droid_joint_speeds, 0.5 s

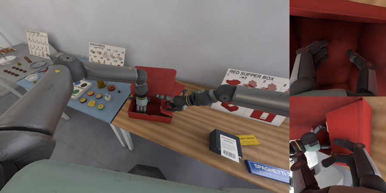R joints 96 54 -113 118 -29 0 -109, 525 -72 122, 27 65 -72, -7 -73 -68, 59, tips 0 -99 130, 23 -1 140, 0 -22 97, -23 -3 139. L joints 93 21 -110 93 -68 -7 -19, 559 87 25, 16 0 -99, 99 -2 16, 50, tips 0 34 145, 23 -34 146, 0 -33 146, -23 -33 146. Torso joints 683. Base. Camera 129 10 628, 66 9 -74, 14 -99 0

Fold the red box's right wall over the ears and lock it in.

[0.01, -0.05, 0.00, -0.03, -0.04, 0.00, 0.00, 0.53, 0.000, 0.000, 0.000, 0.000, 0.000, 0.000, 0.000, 0.000, 0.000, 0.000, 0.012, 0.004, 0.00, 0.00, 0.00, 0.00, 0.00, 0.00, 0.00, 0.58, 0.000, 0.000, 0.000, 0.000, 0.002, 0.000, 0.000, 0.000, 0.000, 0.000, 0.000, 0.000, 0.000, 0.000, 0.000, 0.000]
